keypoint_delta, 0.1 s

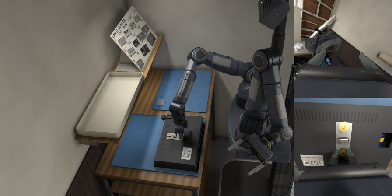R -22 1288 1131, 0 100 1, 14 -1 99, 27. L 206 998 705, -87 8 -48, -47 -35 81, 110. Base. Camera 1370, -11 65 76, 98 17 0

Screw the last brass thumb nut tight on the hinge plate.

R501500501485499517512500480 L500500500500500500500500500 B500500500
